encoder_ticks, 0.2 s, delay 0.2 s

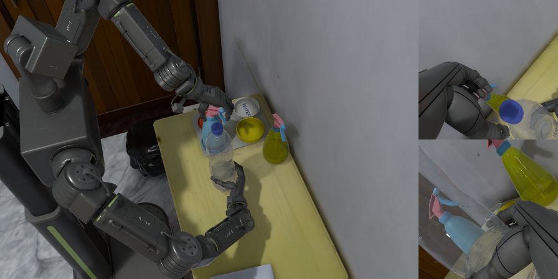R joints 51 41 -94 70 10 52 132, 466 -72 808, -46 89 -5, 89 45 -2, 75, tips 12 -7 104, 17 81 106, 3 80 106, -11 80 103, -23 89 85. L joints 153 -2 -131 108 109 -37 83, 460 -72 1093, 1 -1 -100, -98 21 -1, 50, tips 13 -8 105, 17 -70 105, 3 -70 105, -10 -71 102, -23 -72 92. Torso joints 694. Base. Camera 316 -849 2083, 9 58 -81, 96 -26 -8
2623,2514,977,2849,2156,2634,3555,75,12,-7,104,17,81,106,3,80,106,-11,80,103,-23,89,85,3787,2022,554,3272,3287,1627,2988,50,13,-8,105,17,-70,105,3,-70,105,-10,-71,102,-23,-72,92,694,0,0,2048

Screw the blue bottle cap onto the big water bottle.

2603,2546,999,2909,2180,2562,3528,60,12,8,105,18,66,108,4,70,105,-11,73,104,-23,89,85,3787,2022,554,3273,3287,1627,2989,50,13,-8,105,17,-71,105,3,-70,105,-10,-70,102,-23,-72,92,694,0,0,2048
